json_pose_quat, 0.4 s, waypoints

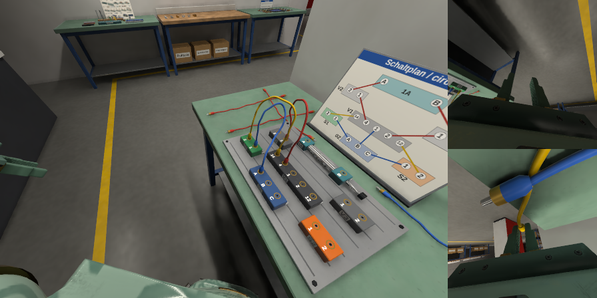R 140 -807 21, 23 -69 -69, 95 30 1, 12. L 268 520 180, 42 -12 -90, 26 97 -1, 34. Base. Head 12 47. Camera 140 16 503, 66 14 -74, 21 -98 0
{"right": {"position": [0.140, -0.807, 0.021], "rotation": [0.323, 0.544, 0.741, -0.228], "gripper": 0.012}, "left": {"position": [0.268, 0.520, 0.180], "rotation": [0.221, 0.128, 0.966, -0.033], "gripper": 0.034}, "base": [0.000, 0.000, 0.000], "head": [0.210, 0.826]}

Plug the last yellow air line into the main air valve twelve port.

{"right": {"position": [0.106, -0.822, 0.010], "rotation": [0.323, 0.545, 0.739, -0.228], "gripper": 0.000}, "left": {"position": [0.269, 0.521, 0.179]}, "base": [0.000, 0.000, 0.001], "head": [0.208, 0.826]}
